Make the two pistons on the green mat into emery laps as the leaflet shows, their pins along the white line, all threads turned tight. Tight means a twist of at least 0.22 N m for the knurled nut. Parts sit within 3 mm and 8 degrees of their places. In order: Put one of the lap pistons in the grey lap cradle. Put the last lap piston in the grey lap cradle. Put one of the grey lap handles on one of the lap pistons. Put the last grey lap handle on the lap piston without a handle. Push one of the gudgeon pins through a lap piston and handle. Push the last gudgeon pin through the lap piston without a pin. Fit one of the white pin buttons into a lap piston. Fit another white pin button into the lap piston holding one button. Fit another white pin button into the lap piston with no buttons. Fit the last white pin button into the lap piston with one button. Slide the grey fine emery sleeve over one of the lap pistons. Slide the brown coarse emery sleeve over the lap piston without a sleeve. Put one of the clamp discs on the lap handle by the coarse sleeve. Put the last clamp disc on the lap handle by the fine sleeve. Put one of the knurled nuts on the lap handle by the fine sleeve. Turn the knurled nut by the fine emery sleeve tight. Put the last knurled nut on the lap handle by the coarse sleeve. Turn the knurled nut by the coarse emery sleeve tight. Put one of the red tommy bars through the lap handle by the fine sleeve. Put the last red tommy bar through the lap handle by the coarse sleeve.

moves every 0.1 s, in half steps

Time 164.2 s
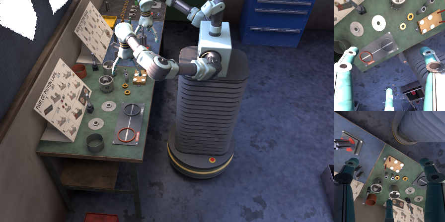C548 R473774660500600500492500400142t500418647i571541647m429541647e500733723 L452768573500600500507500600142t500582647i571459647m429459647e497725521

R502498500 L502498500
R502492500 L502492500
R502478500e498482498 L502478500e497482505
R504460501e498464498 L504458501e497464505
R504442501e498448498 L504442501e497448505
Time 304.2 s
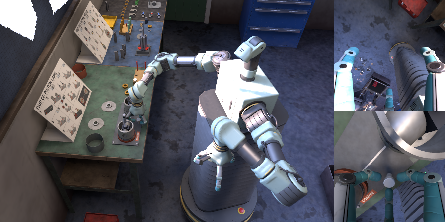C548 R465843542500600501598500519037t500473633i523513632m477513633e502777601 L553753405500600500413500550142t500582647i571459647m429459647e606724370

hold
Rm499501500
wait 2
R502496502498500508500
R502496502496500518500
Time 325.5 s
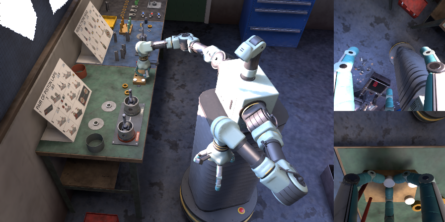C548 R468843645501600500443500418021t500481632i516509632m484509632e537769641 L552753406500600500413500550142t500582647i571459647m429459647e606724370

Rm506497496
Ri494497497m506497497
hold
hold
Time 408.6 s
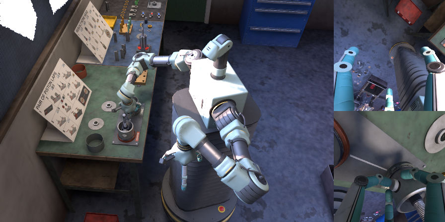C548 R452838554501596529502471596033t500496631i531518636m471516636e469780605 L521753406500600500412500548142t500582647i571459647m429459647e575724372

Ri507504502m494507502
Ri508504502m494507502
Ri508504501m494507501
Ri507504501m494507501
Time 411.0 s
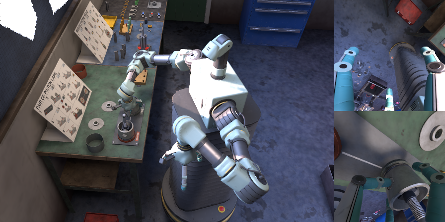C548 R452836557501595530502470595075t500496631i556533645m442534644e470778607 L521753406500600500412500548142t500582647i571459647m429459647e575724372

R502498492i503502500m499500501
R499498484i503502500m499501501
R499498475m499501501
R499498473i502501501
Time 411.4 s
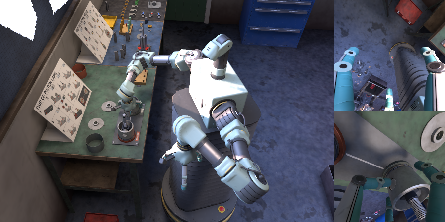C548 R452836555501595530502470595078t500496631i560535645m440534645e469779605 L521753406500600500412500548142t500582647i571459647m429459647e575724372

R500498480m499501501
hold
Ri502501501m499501501
Rm498501500
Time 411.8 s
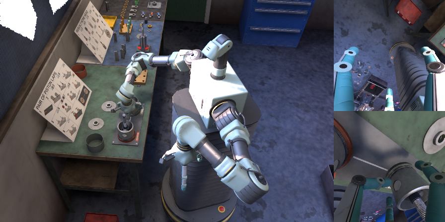C548 R451836552501595530502470595082t500496631i563536647m438536646e468779603 L521753406500600500412500548142t500582647i571459647m429459647e575724372

Rm498501500
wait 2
R502482498t500460516i493496500m507496500
R501462496498502500500t500443516m507496500
R493428494497510504500t500453510m505497500
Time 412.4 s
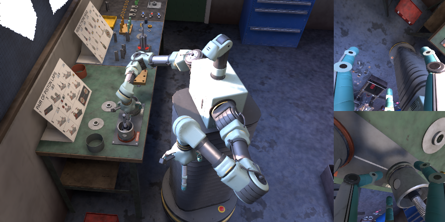C548 R451834552501595530503470595098t500462646i558534647m442533646e467777603 L521753406500600500412500548142t500582647i571459647m429459647e575724372

R481404492495520505500t500473501
R451398482492532509500
R419414469489544512500
R391446455487560516500e472472449
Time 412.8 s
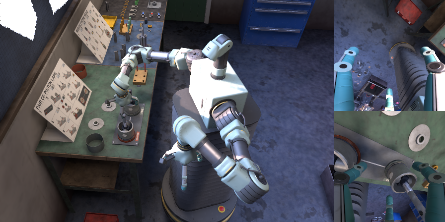C548 R446821550501596527515473595114t500436647i556533647m443533646e463765601 L521753406500600500412500548142t500582647i571459647m429459647e575724372

R376476446484576517500e475500435
R375498435482590519500e475518421
R383508423480598518500
R401512404478600518500
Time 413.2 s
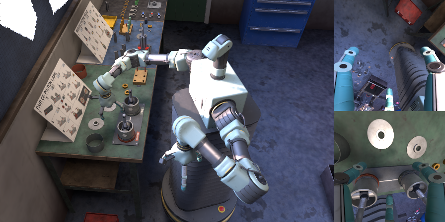C548 R424817538502599516562486577114t500435647i556533647m443533646e458765590 L521753406500600500412500548142t500582647i571459647m429459647e575724372

R419512387479596514500
R439512373481584510500
R454514366484572509500
R466520368489556506500
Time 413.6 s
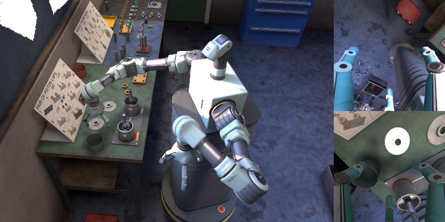C548 R412820518502600505592497538114t500435647i556533647m443533646e455766571 L521753406500600500412500548142t500582647i571459647m429459647e575724372

R473528382491540504500
R483532413493526503500
R491532445495516503500
R497524475
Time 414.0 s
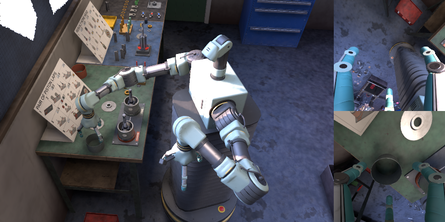C548 R408824502501600500598499520114t500435647i556533647m443533646e456767553 L521753405500600500412500548142t500582647i571459647m429459647e575724372

hold
hold
hold
hold
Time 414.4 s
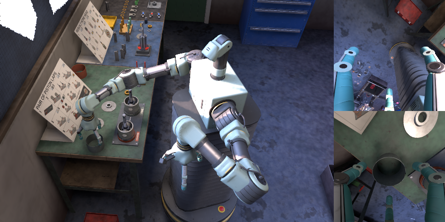C548 R407826500500600500598500518114t500435647i556533647m443533646e456768552 L521753406500600500412500548142t500582647i571459647m429459647e575724372

hold
hold
hold
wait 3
R505496505
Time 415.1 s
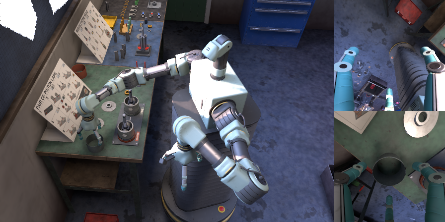C548 R408826500500600500598500519114t500435647i556533647m443533646e456768552 L521753406500600500412500548142t500582647i571459647m429459647e575724372

hold
hold
hold
hold
R502508500
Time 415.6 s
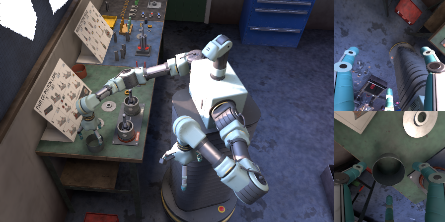C548 R408826501500600500598500519114t500435647i556533647m443533646e456768553 L521753406500600500412500548142t500582647i571459647m429459647e575724372

R502520498
R504534499
R504538501
R504536503
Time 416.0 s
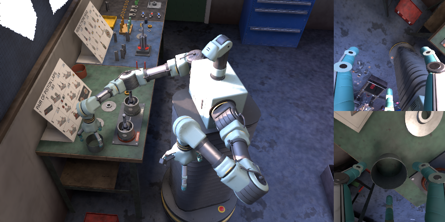C548 R408831500500600500598500519114t500435647i556533647m443533646e457771551 L521753406500600500412500548142t500582647i571459647m429459647e575724372

R504526503
hold
hold
hold
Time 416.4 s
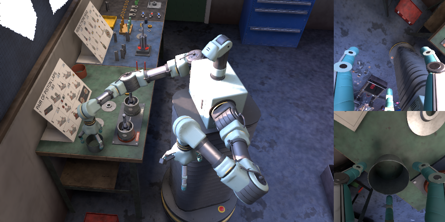C548 R408835500500600500598500519114t500435647i556533647m443533646e458773551 L521753406500600500412500548142t500582647i571459647m429459647e575724372

R502498502
hold
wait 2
Rt500507500i496498500m505497501
R502496502
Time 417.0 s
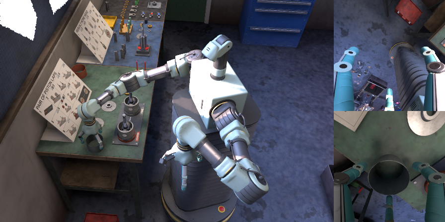C548 R408835500500600500598500519111t500437647i555532647m444532647e458773551 L521753406500600500412500548142t500582647i571459647m429459647e575724372

Ri496498500m504497500
Rt500501500i496497500m503498500
Ri496497500m503498500
Ri496497500m504498500
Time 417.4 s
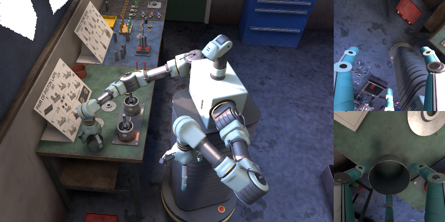C548 R408835500500600500598500519100t500442647i550529647m449529647e458772550 L521753406500600500412500548142t500582647i571459647m429459647e575724372

Rt500502500i496498500m504498500
Rt500503500i496498500m504498500
Rt500504500i496498500m504498500
Ri499500500m504498500
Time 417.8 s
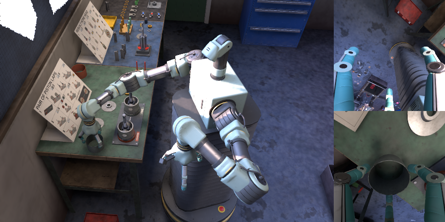C548 R408835500500600500598500519093t500445647i547527647m453527647e458772550 L521753406500600500412500548142t500582647i571459647m429459647e575724372

Rt500503500m500501500
Rt500501500i496498500m504498500
Rt500507499i488493499m511494499
Rt500512499i481489498m518489498
Rt500513499m518489498
hold
Rm517491498
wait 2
R502482502
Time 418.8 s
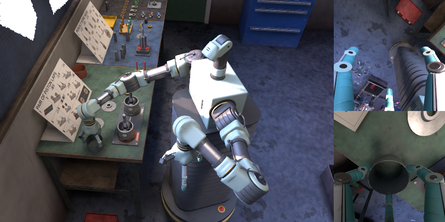C548 R408835500500600500598500519089t500446647i545525647m455525647e458773550 L521753406500600500412500548142t500582647i571459647m429459647e575724372

R503462505
R509426514500506500500
R521398529500514500500
R538384555500524500500
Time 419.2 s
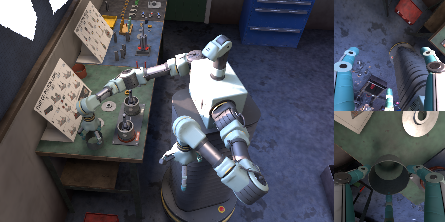C548 R409826501500600500599500516089t500446647i545525647m455525647e456768554 L521753406500600500412500548142t500582647i571459647m429459647e575724372

R555388581500534500500
R570398604500546500500
R578408616500558498500
R583416621501572496500
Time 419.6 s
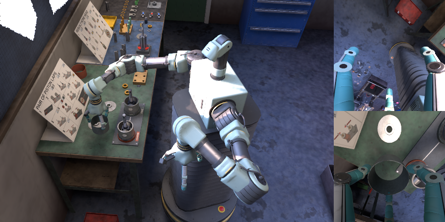C548 R418808516498600499600501492089t500446647i545525647m455525647e455759576 L521753406500600500412500548142t500582647i571459647m429459647e575724372

R585420622501582496500
R585420624501590496500
R585420624501592496500
R585420624499588496500
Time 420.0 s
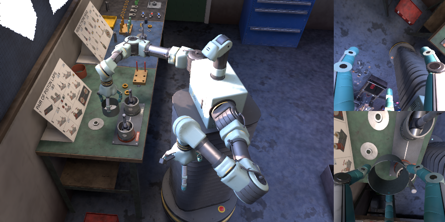C548 R429797533499600500588501453089t500446647i545525647m455525647e460745600 L521753406500600500412500548142t500582647i571459647m429459647e575724372

R585422624498582498500
R585426624500570498500
R585436622500556498500
R579464612501542496500
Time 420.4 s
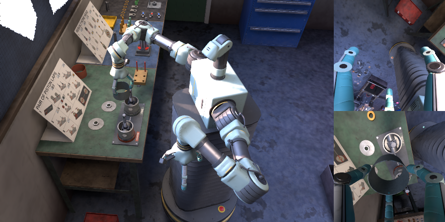C548 R445783555499600500556500417089t500446647i545525647m455525647e473735620 L521753406500600500412500548142t500582647i571459647m429459647e575724372

R568500596500530498500
R546536565500520498500
R524560534500512498500
R509570514
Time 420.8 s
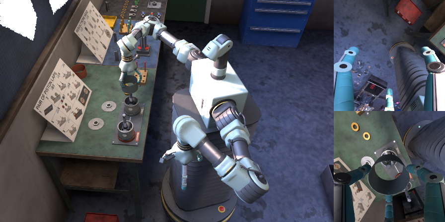C548 R453787568500600500544500410089t500446647i545525647m455525647e483737631 L521753406500600500412500548142t500582647i571459647m429459647e575724372

R504572503
R502570500
R504568501
R504564503
